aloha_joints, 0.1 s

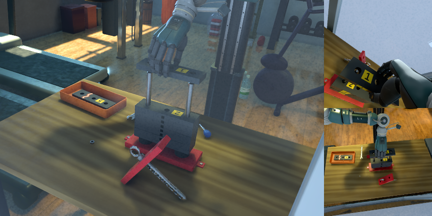R joints 81 37 -100 124 39 -88 95, 476 -52 1089, -1 -7 -100, 100 -9 -1, 49, tips 15 17 124, 21 79 125, 4 82 125, -12 84 122, -28 80 109. Torso joints 885. Base. Camera 1184 241 1395, -80 -35 -49, -44 90 7
[1.420, 0.654, -1.746, 2.161, 0.681, -1.535, 1.661, 0.51, 0.015, 0.017, 0.124, 0.021, 0.079, 0.125, 0.004, 0.082, 0.125, -0.012, 0.084, 0.122, -0.028, 0.080, 0.109, 0.885, 0.000, 0.000, 0.000]

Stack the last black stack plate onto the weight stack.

[1.403, 0.651, -1.760, 2.155, 0.651, -1.523, 1.672, 0.35, 0.016, 0.048, 0.116, 0.020, 0.061, 0.122, 0.005, 0.072, 0.124, -0.012, 0.080, 0.121, -0.027, 0.081, 0.109, 0.885, 0.000, 0.000, 0.000]
